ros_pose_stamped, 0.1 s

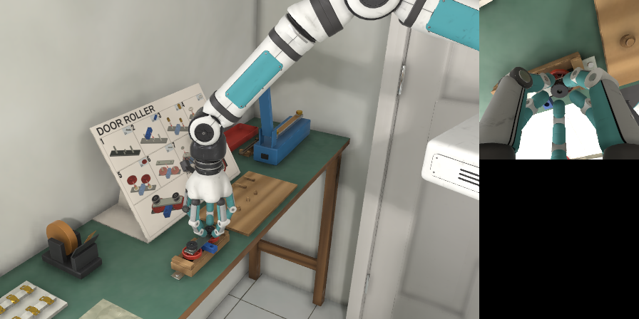R 547 398 50, 1 0 -100, -86 -51 -1, 30, tips 0 -23 147, 22 -7 146, 14 19 147, -14 19 147, -22 -7 146. Camera -153 959 665, 65 -61 -44, -68 -73 1
pose: {position: {x: 0.5465, y: 0.3985, z: 0.0495}, orientation: {x: -0.868, y: 0.497, z: -0.002, w: 0.002}}
gripper: {position: 0.0301}
thumb: {thumb_x: 0.0000, thumb_y: -0.0227, thumb_z: 0.1467}
index: {index_x: 0.0218, index_y: -0.0073, index_z: 0.1464}
middle: {middle_x: 0.0136, middle_y: 0.0188, middle_z: 0.1467}
ring: {ring_x: -0.0138, ring_y: 0.0188, ring_z: 0.1471}
little: {little_x: -0.0217, little_y: -0.0071, little_z: 0.1464}

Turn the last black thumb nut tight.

pose: {position: {x: 0.5469, y: 0.3981, z: 0.0492}, orientation: {x: -0.855, y: 0.518, z: -0.002, w: 0.001}}
gripper: {position: 0.0198}
thumb: {thumb_x: 0.0000, thumb_y: -0.0175, thumb_z: 0.1467}
index: {index_x: 0.0177, index_y: -0.0052, index_z: 0.1464}
middle: {middle_x: 0.0106, middle_y: 0.0147, middle_z: 0.1467}
ring: {ring_x: -0.0098, ring_y: 0.0138, ring_z: 0.1461}
little: {little_x: -0.0177, little_y: -0.0061, little_z: 0.1464}
